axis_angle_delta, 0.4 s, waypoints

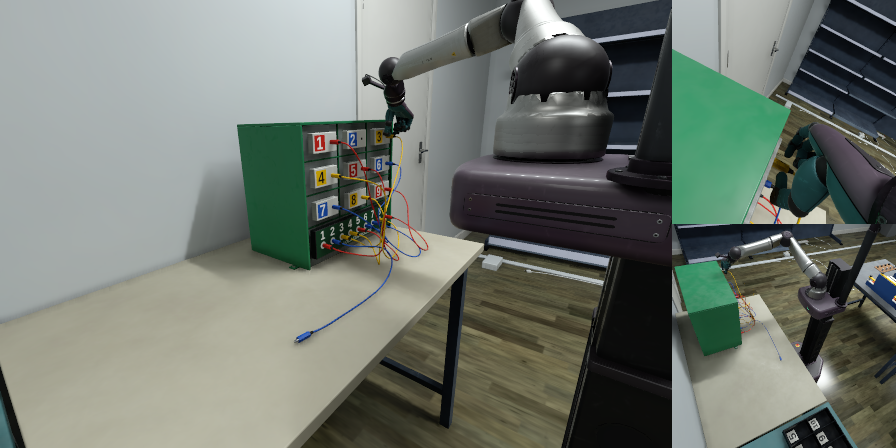R 580 -442 357, 25 -3 -97, 1 -100 3, 12, tips 17 28 106, 17 66 107, 7 44 72, -10 40 63, -22 40 56. Base. Camera -9 576 418, 61 -73 -31, -77 -63 -3

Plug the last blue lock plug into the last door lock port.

position: -9.7 1.5 4.9; rotation: -0.13 -0.33 0.93 1.5; gripper: 1.2; thumb: 0.0 0.0 0.0; index: 0.0 0.0 0.0; middle: 0.0 -0.1 0.2; ring: 0.0 0.0 0.3; little: 0.1 0.0 0.4
base: 0.0 0.0 0.0
